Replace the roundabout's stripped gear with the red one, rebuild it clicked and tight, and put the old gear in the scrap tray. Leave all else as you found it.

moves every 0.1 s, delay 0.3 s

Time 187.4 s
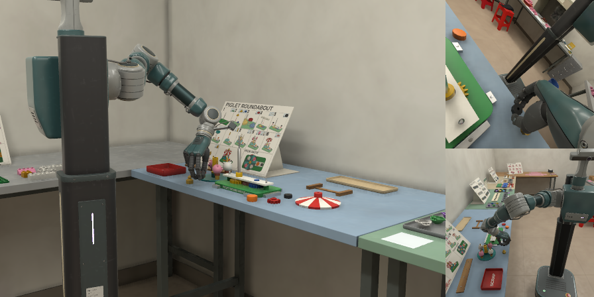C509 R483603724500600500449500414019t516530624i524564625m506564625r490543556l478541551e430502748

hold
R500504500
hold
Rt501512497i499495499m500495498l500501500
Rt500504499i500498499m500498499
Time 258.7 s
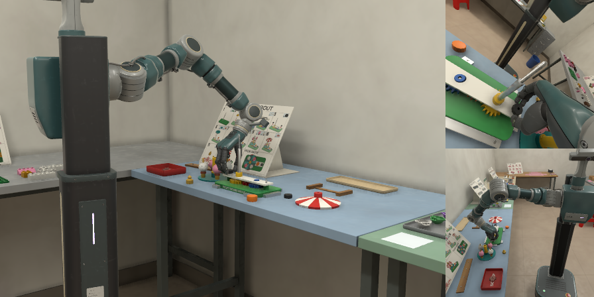C509 R510597729500600500430500428027t516526624i524569625m506568625r490541559l478541553e465492738

R499500499499459499500r500500502
R499500499500468500500r500500502
R499499498500481500500r500500502l501500502
hold
Rr500499501
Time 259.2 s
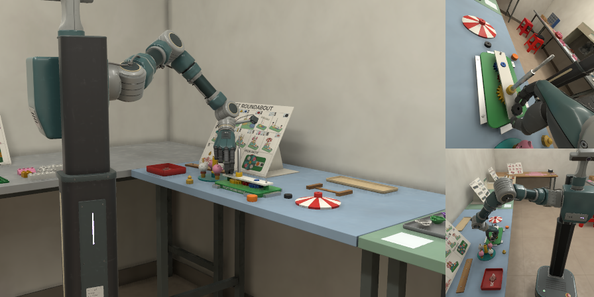C509 R510597729500600500506500400030t515524625i524569625m506569625r490541563l478540556e450488742

Rr500499501l500499501
Rt500504500i500497500m500498500l500499501
Rt500506500i500495500m500496500
Rt500506500i500495500
Rt500505500i500497500m500496501
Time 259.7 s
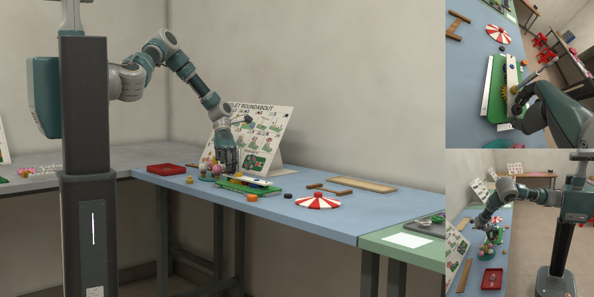C509 R510597729500600500516500401027t515526625i524568625m506568625r490540566l478539559e448487742

Rt500500499i499500500m500496501
Rt500502500i499498500m500500499
Rt501509498i499495499m500498498r500500499
Rt501515496i499492498m500495497r500500497l501500497
R500500499500504500500t501516495i499491497m500493497
R500499498500522500500i499491497r500500497
R501499498501543500500t502514496m500493498r500500497l501501498
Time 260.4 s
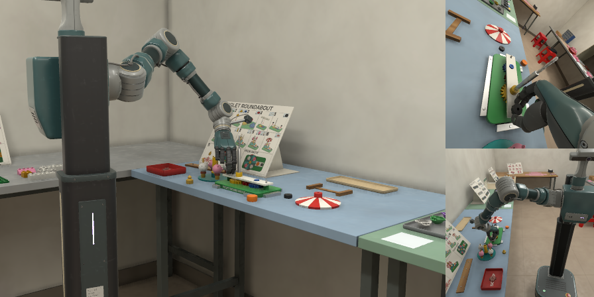C509 R510597729500600500516500401020t515530625i524566626m506565625r490540565l478539559e448487742

R501500498501555500500l501501498
R500499498501559501500t503516495i499491498m500492498r500500497l500500498
R500499498501560501500t503517494l500500498
R500499498501560501500i498490497m499492497r500501497l500500498
R500499498501559501500l500501498
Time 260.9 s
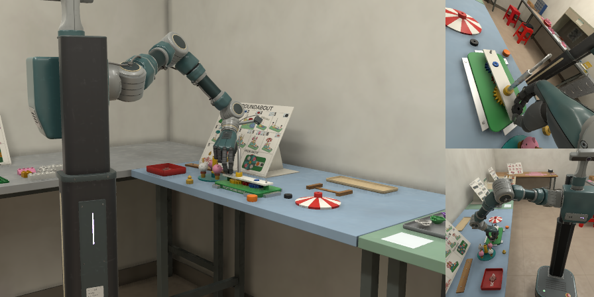C509 R510597729501600500455500411019t514531624i524565625m506565625r490540561l479540555e462492739

R500499499501560501500t503517495r500501498
R500499499501560500500
R500499499501556500500
R500499499500535500500r499501499l500501499
R500499499500513500500
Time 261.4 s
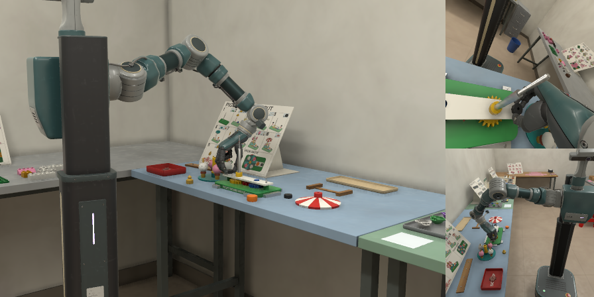C509 R510597729500600500400500500018t515531624i524565626m506565625r490541557l479541552e477492731

hold
hold
R499499499501498500500t502512496i499492498m500494498r500501500
R499499499501497500500t500504499i500497499m500498499
R499499499500493500500t500499500i500501500m500501500r500499500
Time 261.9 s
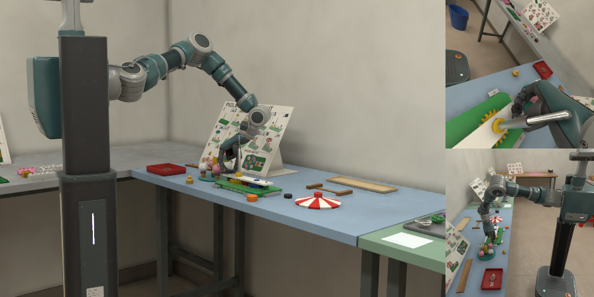C509 R510597729500600499409500541018t515532624i524565626m506564625r490542556l478542551e478490729

R499499499500487499500t500499500i500502500m500502500r500499500
R499499500500473499500t500499500i500502500m500502500e500505502
R499499499500459500500t499498500i500502500m500503500
R499499499500453500500t499495500i500503500m500504500r500500501l500499501
R499499499499452500500t499495500i499502500m500502500r500498503
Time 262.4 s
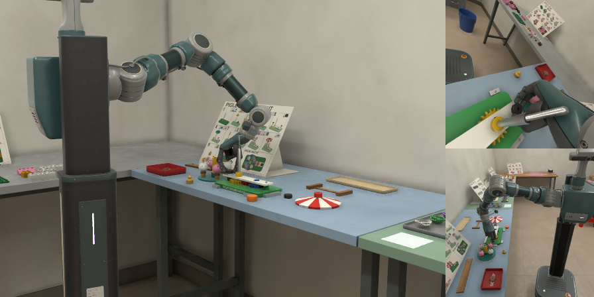C509 R510597729500600500404500527022t516529624i525567626m506566625r490542556l478542551e478491730

R499499500499451499500t500497500r500499505l501498505
R499500499500451499500m501500500l501499504
R499500499500452500500r500500503
R499499499499452500500r500500502l501499503
R499499499499452499500r500500502
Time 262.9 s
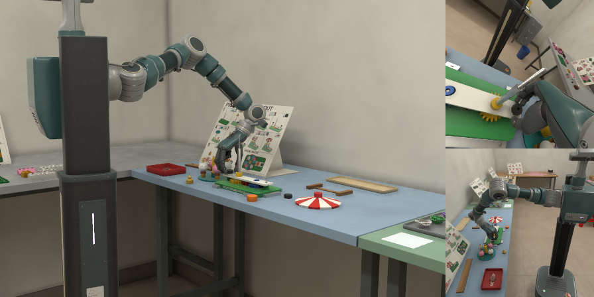C509 R510597729501600500417501444030t515524625i524570626m506570625r490540560l478540554e468492736

R498499499500453499500r500500502l500499502e469492509
R498499498500459499500r500500502l500500502
R499499498500467500500r500500502
R500500499500481500500r500500502
R500499499
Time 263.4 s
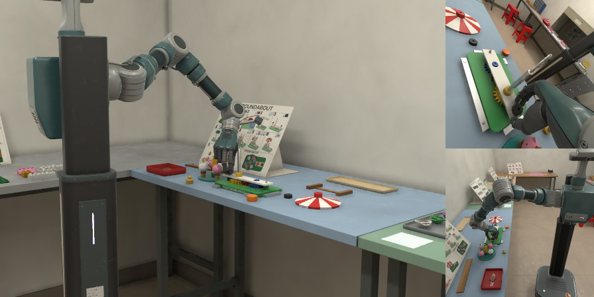C509 R510597729500600500489500401031t515524625i524570626m507570625r490540564l479539558e452488741

R500499499500500499500
hold
Rt500503500i500496500m500498500
Rt500506500i500494500m500495500
Ri500494500
